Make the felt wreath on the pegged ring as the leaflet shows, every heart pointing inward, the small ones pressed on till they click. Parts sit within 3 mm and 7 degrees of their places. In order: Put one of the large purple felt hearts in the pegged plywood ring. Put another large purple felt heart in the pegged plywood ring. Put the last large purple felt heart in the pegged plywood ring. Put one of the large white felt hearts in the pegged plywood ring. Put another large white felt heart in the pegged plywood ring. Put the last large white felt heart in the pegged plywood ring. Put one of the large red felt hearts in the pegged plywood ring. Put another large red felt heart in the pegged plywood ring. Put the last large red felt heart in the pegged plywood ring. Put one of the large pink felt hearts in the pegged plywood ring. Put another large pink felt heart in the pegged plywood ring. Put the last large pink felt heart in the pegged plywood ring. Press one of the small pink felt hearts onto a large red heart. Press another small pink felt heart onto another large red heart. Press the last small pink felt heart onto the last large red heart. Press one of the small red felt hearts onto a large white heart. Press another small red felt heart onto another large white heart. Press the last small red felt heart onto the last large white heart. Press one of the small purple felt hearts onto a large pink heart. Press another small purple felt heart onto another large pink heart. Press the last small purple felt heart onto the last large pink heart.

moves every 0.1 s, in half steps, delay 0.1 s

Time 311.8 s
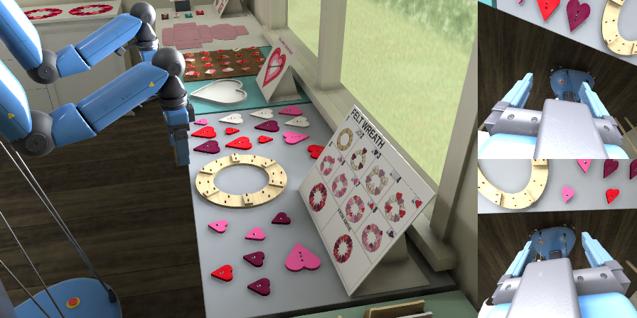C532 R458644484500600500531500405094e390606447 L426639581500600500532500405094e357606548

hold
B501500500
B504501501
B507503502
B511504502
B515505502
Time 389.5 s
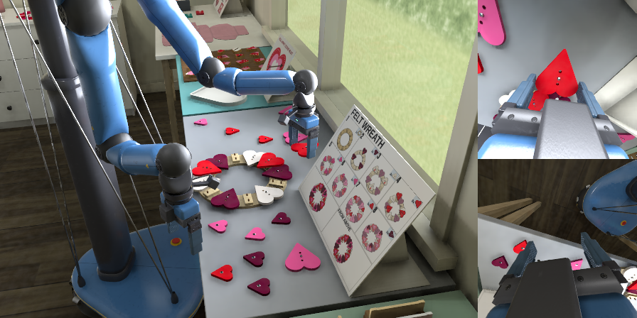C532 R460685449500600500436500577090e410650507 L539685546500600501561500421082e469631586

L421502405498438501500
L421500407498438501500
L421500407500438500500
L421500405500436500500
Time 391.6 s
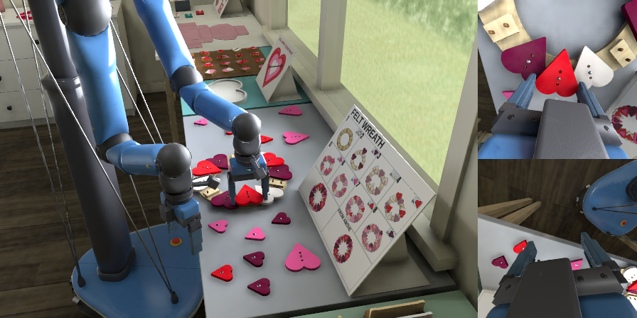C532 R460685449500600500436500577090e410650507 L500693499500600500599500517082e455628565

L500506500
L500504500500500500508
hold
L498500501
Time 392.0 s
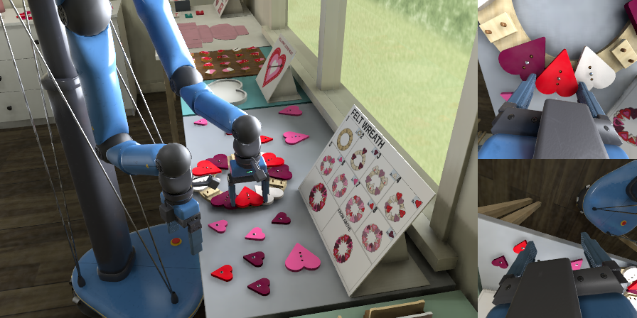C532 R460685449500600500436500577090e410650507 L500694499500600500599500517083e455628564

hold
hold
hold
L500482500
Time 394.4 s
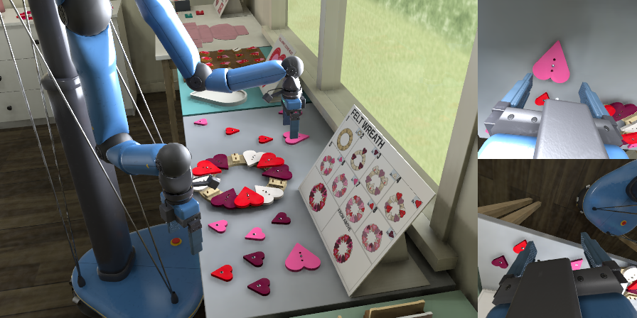C532 R460685449500600500436500577090e410650507 L538689593500600500512500401094e460641606

L503510505
hold
hold
hold
L496510505500498500500
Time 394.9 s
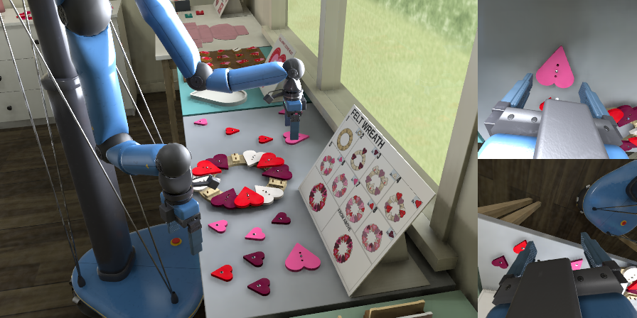C532 R460685449500600500436500577090e410650507 L539691594500600500509500400094e461641607

L495520507
L496524505
L498524501
L500522500
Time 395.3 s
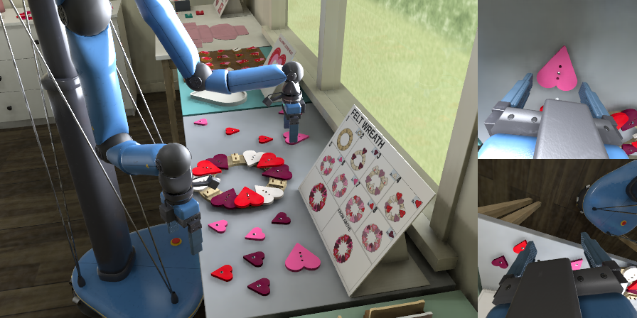C532 R460685449500600500436500577090e410650507 L538696595500600500510500400094e460641607

L500518500500500500488
L500510500
hold
hold
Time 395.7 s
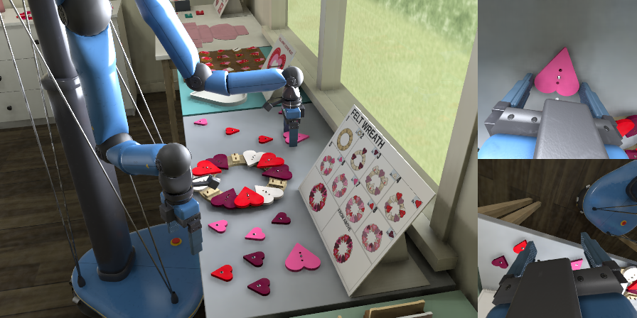C532 R460685449500600500436500577090e410649507 L538699595500600500510500400094e459641607

hold
hold
hold
hold
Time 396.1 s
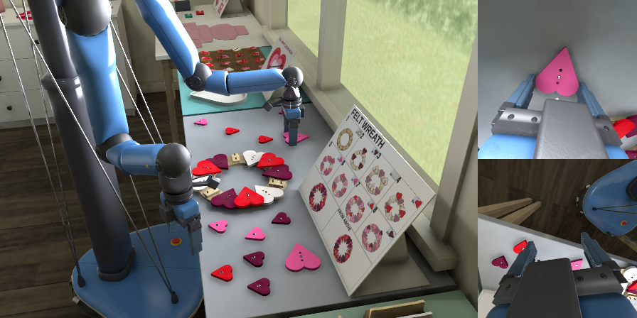C532 R460685449500600500436500577090e410649507 L538699595500600500510500400082e459641607

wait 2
L500484500
L497466499
L486454492500512500500
L468452481500526500500
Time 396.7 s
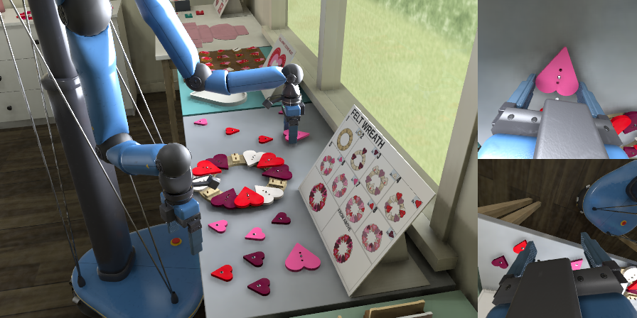C532 R460685449500600500436500577090e410650507 L538694595500600500508500400082e458642607

L440458465500550500500
L416468451500572500500
L405484444498582501500
L404496442499584503500
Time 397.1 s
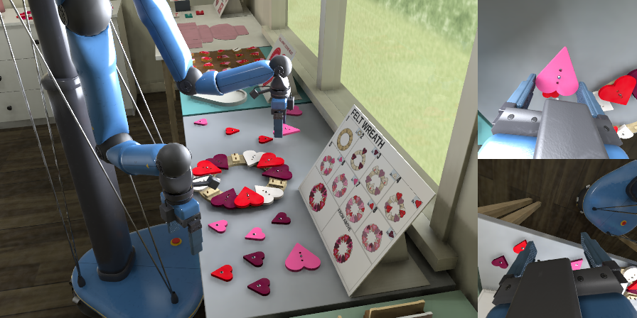C532 R460685449500600500436500577090e410650507 L526686588501600500473500404082e450645606

L402500443501584502500
L402502443500582500500
L404502442498582501500
L409504447499580503500
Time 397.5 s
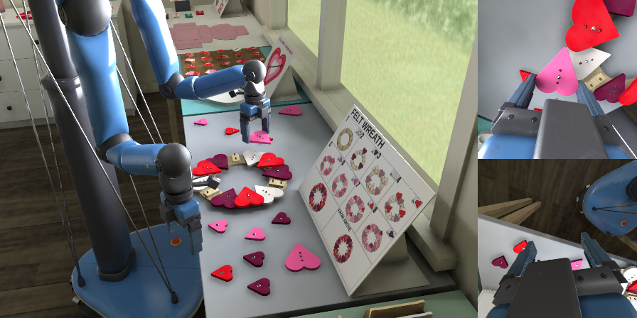C532 R460685449500600500436500577090e410650507 L502685573501600500416501445082e431649608

L430514460501560502500
L457522474500536500500
L480518489498518501500
L495510499
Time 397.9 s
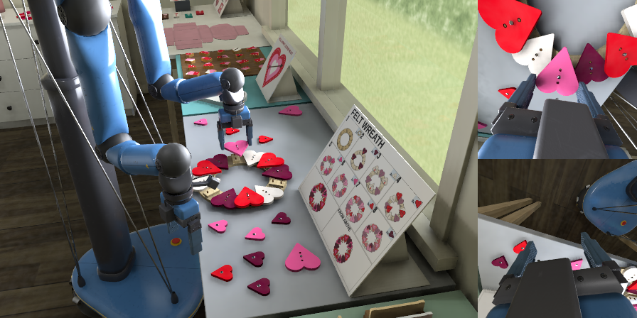C532 R460685449500600500436500577090e410650507 L489688565501600500402501482082e425649610

L500504500
hold
hold
L500500500
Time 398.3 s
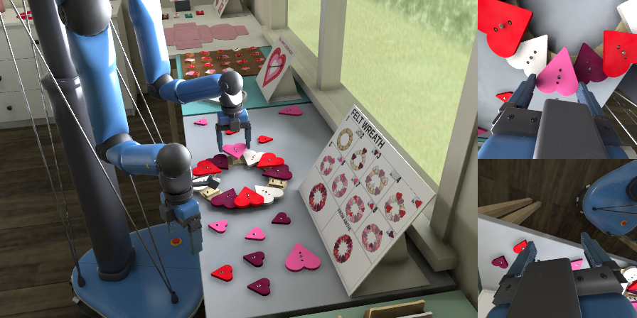C532 R460685449500600500436500577090e410650507 L489689565500600500402500483082e425649610

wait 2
L500510500
L498518501
L498518501
L498512501
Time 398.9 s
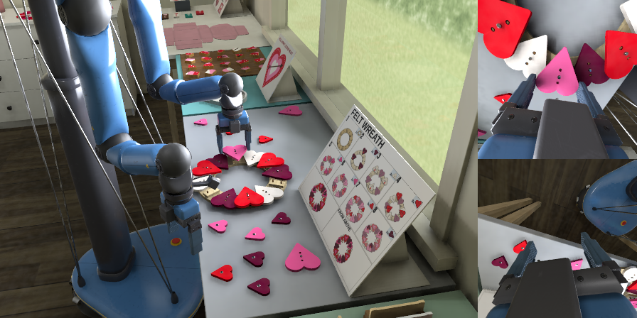C532 R460685449500600500436500577090e410650507 L489692566500600500402500482082e425649611

L500508500
L500506500
L500504500
L500504500500502500508
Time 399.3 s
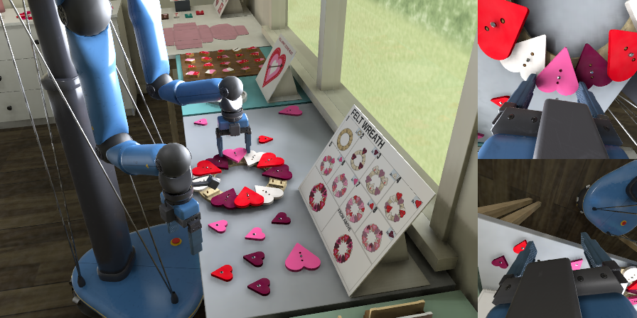C532 R460685449500600500436500577090e410650507 L489694565500600500402500483082e424649611

hold
hold
L500500500
hold
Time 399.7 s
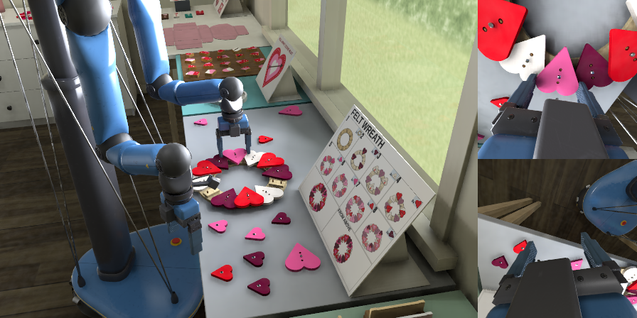C532 R460685449500600500436500577090e410650507 L489694565500600500401500483083e424649611

hold
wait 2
L500482500
L502464503500498500500
L511458515500492500500
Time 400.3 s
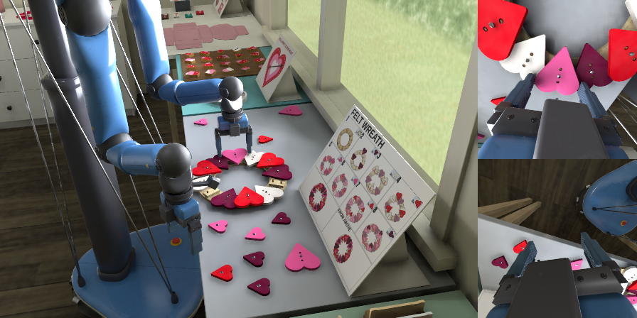C532 R460685449500600500436500577090e410649507 L489692566500600500401500483090e425649611

L523462531500482500504
L542476561500466500500
L562492587500452500500
L571500598500446500500
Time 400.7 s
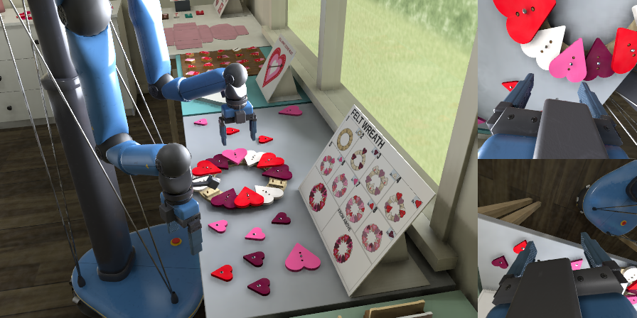C532 R460685449500600500436500577090e410650507 L496685576500600499407500464090e428649610

L573502601503444501500
L573500601503444501500
L570500601502444499500
L570500601502444499500
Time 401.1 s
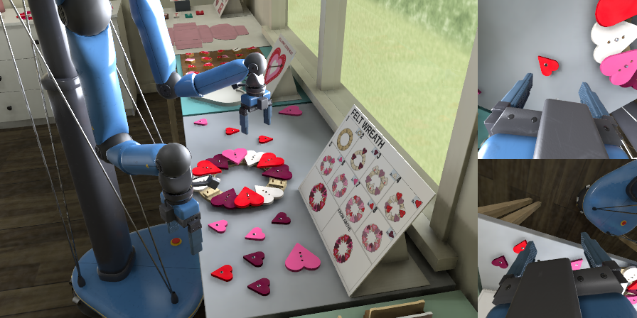C532 R460685449500600500436500577090e410650507 L512685598499600499430499428094e438648611

L572500600502446499500
L572500600502446499500
L572500600502444499500
L573500601502444499500
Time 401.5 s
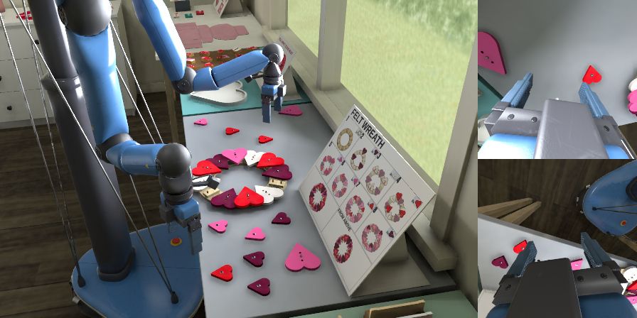C532 R460685449500600500436500577090e410650507 L527685621500600499466499406094e452644616

L573502601502444499500
L572510600502444499500
L569518594502448499500
L552522569502462499500
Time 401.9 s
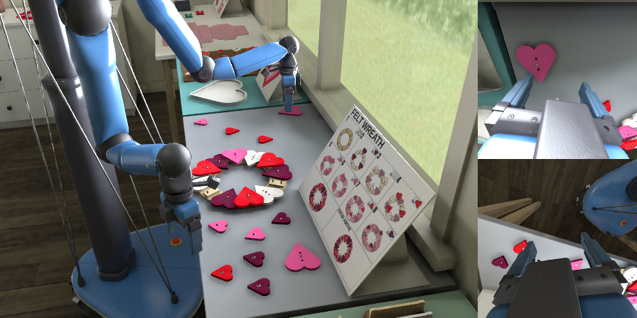C532 R460685449500600500436500577090e410650507 L543687643500600500509500400094e468636625

L531522542502476499500
L514516520502488499500
L505508504
L502504499
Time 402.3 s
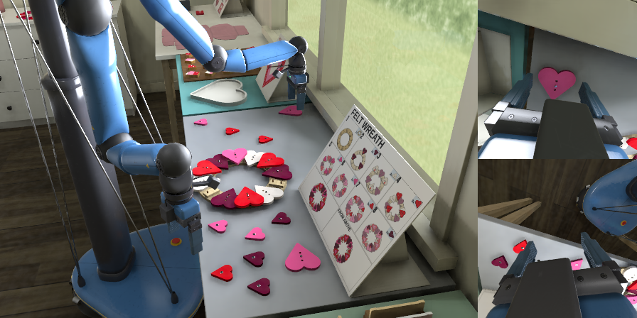C532 R460685449500600500436500577090e410650507 L549691651499600500524500403094e473632628

hold
hold
hold
L498518501
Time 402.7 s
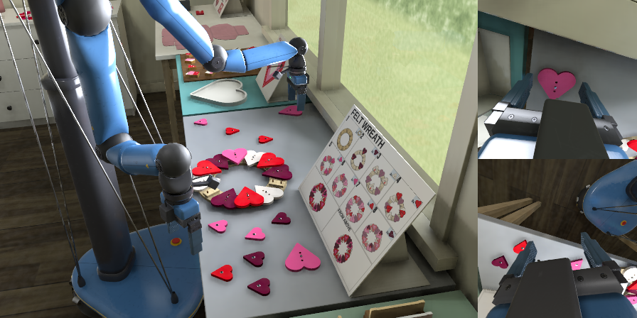C532 R460685449500600500436500577090e410650507 L549692651500600500524500403094e473632628

L496536500
L497532499
L500520500499502498488
L500510500
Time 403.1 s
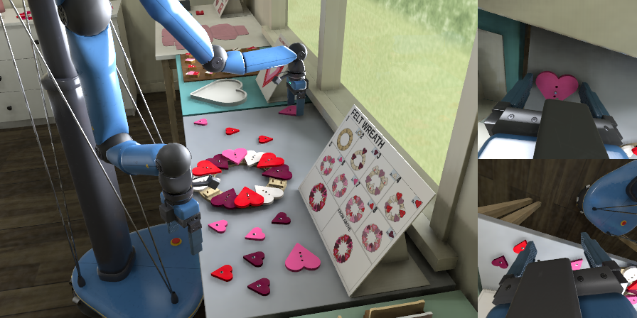C532 R460685449500600500436500577090e410650507 L549698651500600500524500403094e472633628

L500504500500500500500
hold
hold
hold
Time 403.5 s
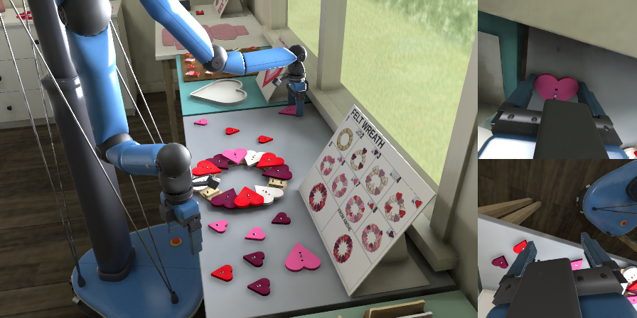C532 R460685449500600500436500577090e410649507 L549699651500600500524500403083e473632628

hold
hold
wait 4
L500484500
L499464498
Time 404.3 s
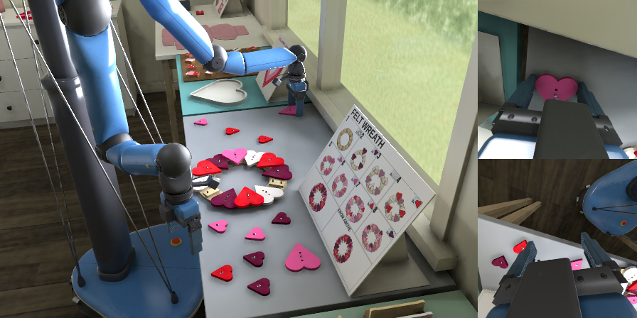C532 R460685449500600500436500577090e410650507 L549698651500600500524500403082e473632628

L497454483500502500500
L493452460500506500500
L486458425500510500500
L482470393498514501500
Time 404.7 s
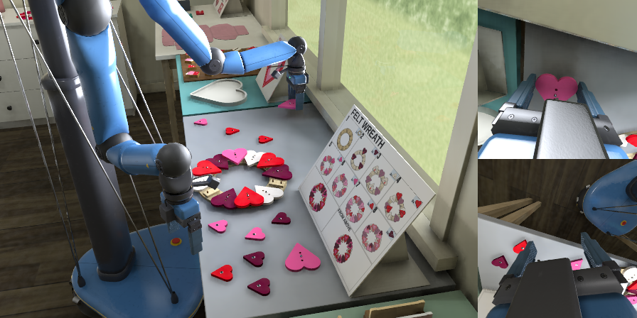C532 R460685449500600500436500577090e410650507 L547687642501600500519500402082e469635624

L478484379498516501500
L478496379500516500500
L478500379500516500500
L480500378498516501500
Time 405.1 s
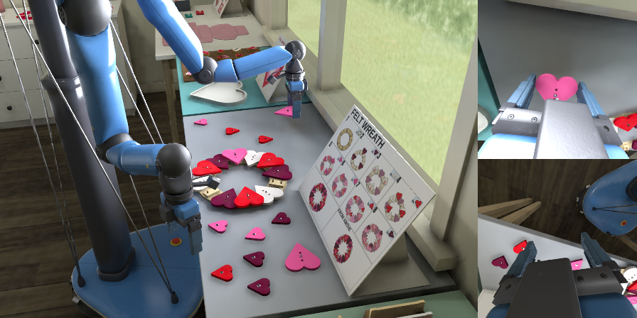C532 R460685449500600500436500577090e410650507 L543685615501600500507500400082e463639613

L480500378498518501500
L481500379500518500500
L478500379500516500500
L478500379498516501500
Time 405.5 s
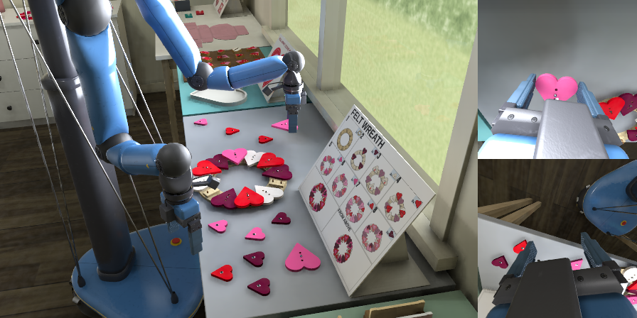C532 R460685449500600500436500577090e410650507 L538685587501600501494501400082e461640604

L479500380498516501500
L481498379498516501500
L481498379498516501500
L479500380500516500500
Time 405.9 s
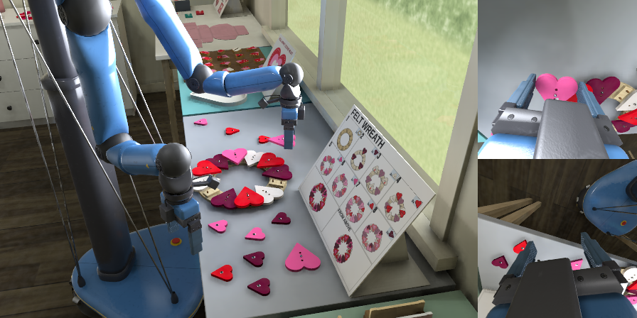C532 R460685449500600500436500577090e410650507 L534685560500600500481500402082e462638594

L479500380499516498500
L480498378497516499500
L478498379498516501500
L480502387498516501500
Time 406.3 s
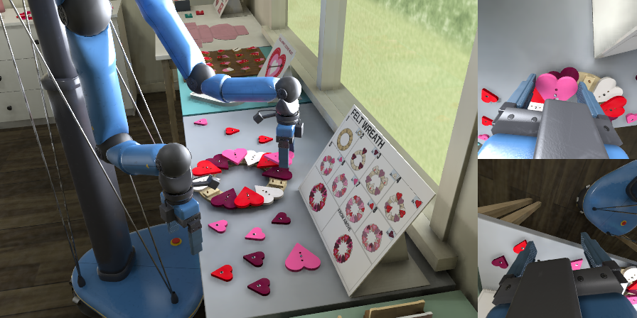C532 R460685449500600500436500577090e410650507 L530685536500600500471500404082e464634584

L486512416500512500500
L491518449499508498500
L496516477497504499500
L501508495
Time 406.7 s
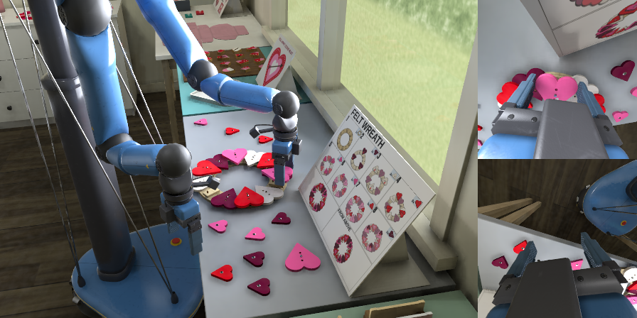C532 R460685449500600500436500577090e410650507 L527688520500600500463500407082e467627573

hold
L500500500
hold
hold
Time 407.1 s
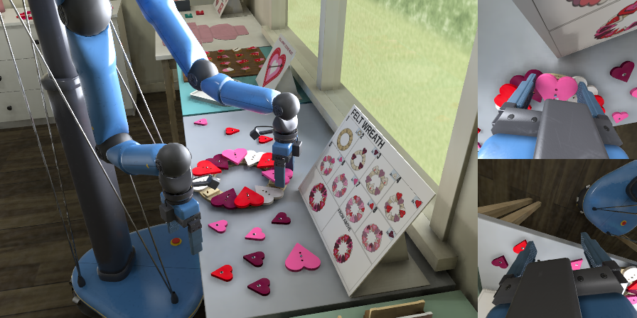C532 R460685449500600500436500577090e410650507 L527689520500600500463500407082e467626573

hold
hold
L498512501
L497522502
L498520501
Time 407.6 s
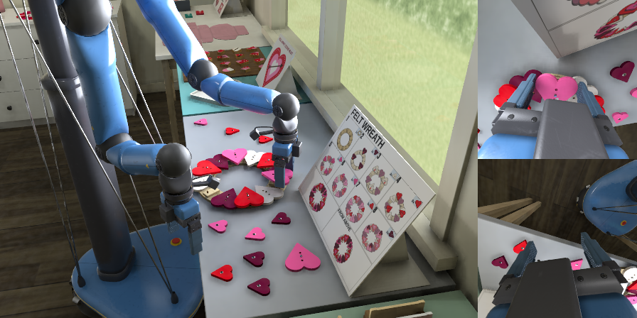C532 R460685449500600500436500577090e410650507 L527691520500600500463500407082e467627573

L500512500
L500506500
L498506501
L500506500
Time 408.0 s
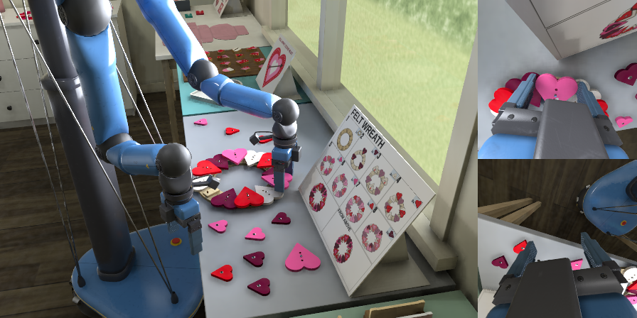C532 R460685449500600500436500577090e410650507 L527693520500600500463500407082e467627573

L500504500500498500508
L500502500
hold
hold
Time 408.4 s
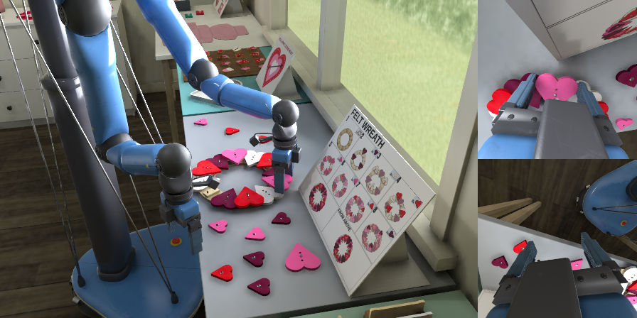C532 R460685449500600500436500577090e410649507 L527694520500600500464500407090e467626573

hold
hold
R517500497500494500504 L498482501
R538500494500486500500 L498462504
R570500489500472500500 L494458517
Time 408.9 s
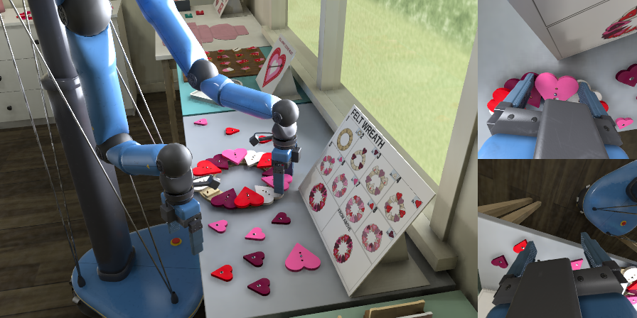C532 R462685449500600500435500576090e410650506 L526693520500600500464500407090e467627573

R599500487500462500500 L485462539
R612498486500458500500 L470478575
R614498485499456498500 L458494607
R614498485501456497500 L450502621
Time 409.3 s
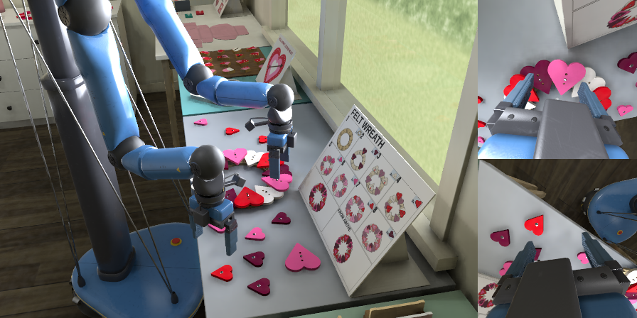C532 R485685446499600500415499552094e427647493 L522685532500600499464500407090e457637585

R612496486501456497500 L449502624
R611498484499456498500 L451502623
R613500483500456500500 L450502621
R614508482500456500500 L448502622
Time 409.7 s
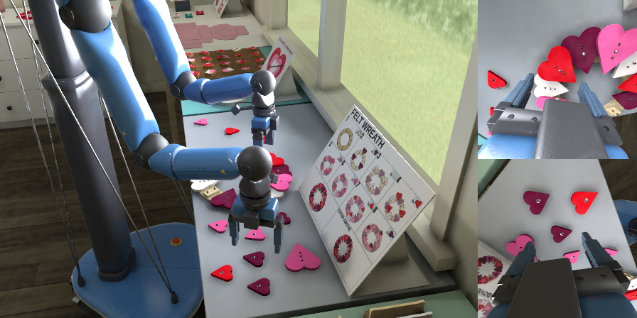C532 R507685443500600500403500525094e441642486 L512685556501600499464499407090e446645598

R608518483501458497500 L451502623
R579522489501468497500 L451502623
R549520492499482498500 L451500619
R520516495499492498500 L462500589
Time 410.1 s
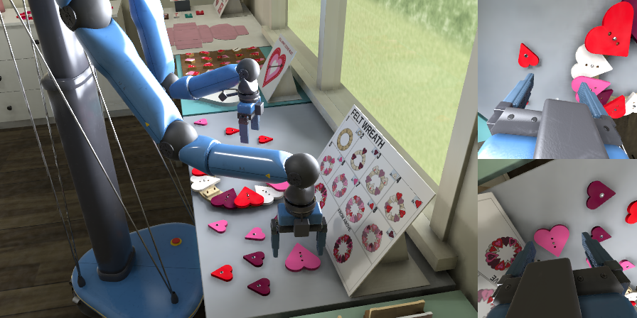C532 R531689440499600501400499493094e462628478 L500685586500600499464499407090e425649612

R505510497 L477500552
L489500525
L498500508
hold
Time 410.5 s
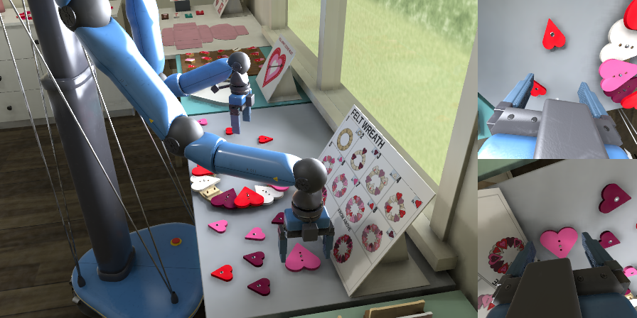C532 R532691439500600500400500491094e462628477 L495685596500600499464499407090e420649613

hold
hold
hold
hold
R498500501
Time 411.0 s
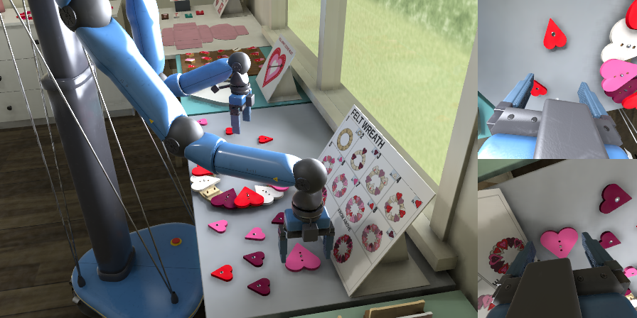C532 R532691439500600500400500491094e462628477 L495685596500600500464500407090e420650613

hold
hold
hold
R497518502
R494538506
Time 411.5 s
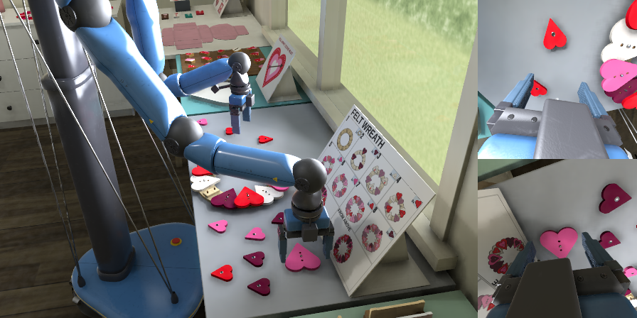C532 R532691439500600500400500491094e462628478 L495685596500600500464500407090e420650613

R494534506500498500500
R498520501499498498488
R500510500
hold
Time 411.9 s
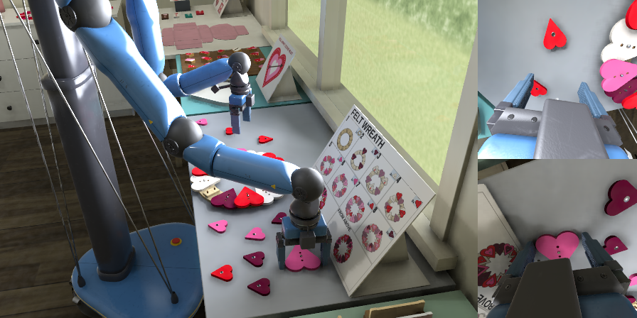C532 R531698440500600500400500491094e461629478 L495685596500600500464500407090e420650613

R500500500
hold
hold
hold
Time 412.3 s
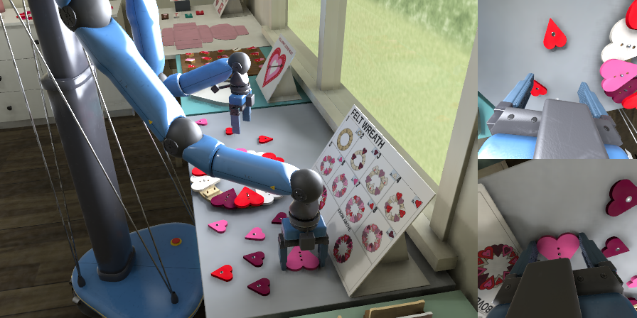C532 R531699440500600500400500491082e461629478 L495685596500600500464500407090e420649613

L500500500
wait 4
R502500499
hold
hold
hold
R500484500
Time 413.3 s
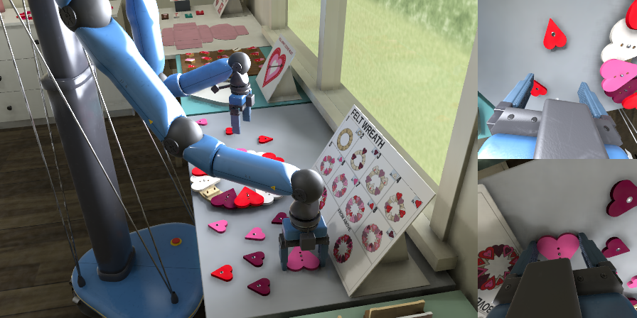C532 R531699440500600500400500491082e462628478 L495685596500600500464500407090e420650613

R497464502500502500500
R487454514501506502500
R471452530501512502500
R446458559500522500500
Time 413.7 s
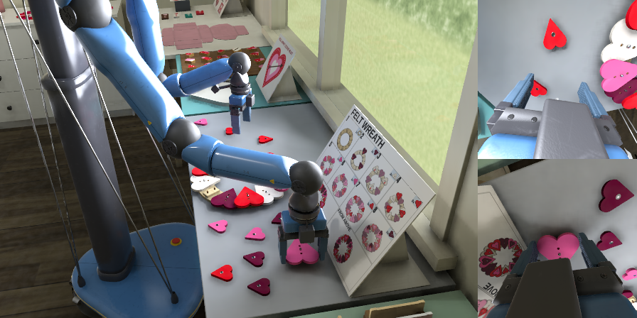C532 R530691442500600500400500494082e458632481 L495685596500600500464500407090e420650613

R425470583500530500500
R414484594500536500500
R413496597501536502500
R415502596501536502500
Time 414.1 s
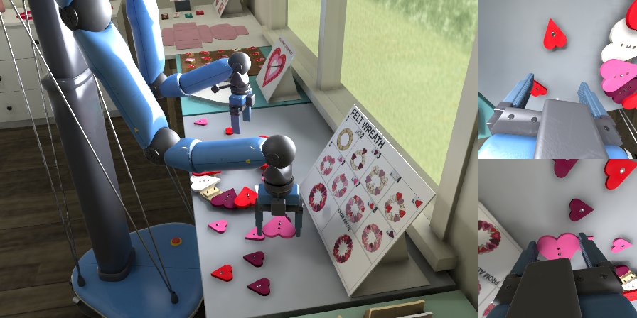C532 R513685460501600499402501518082e439644494 L495685596500600500464500407090e420650613

R415502596501536502500
R414502594501536502500
R414502594501538502500
R414502594503538501500
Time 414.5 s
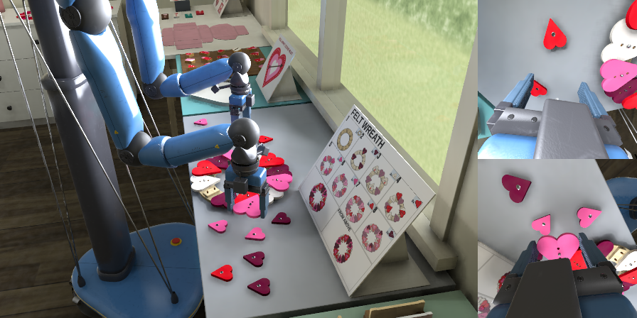C532 R494685481500600499410501544082e417649504 L495685596500600500464500407090e420650613

R414500594503536501500
R415502596501536502500
R419506591501534502500
R437514567503526501500
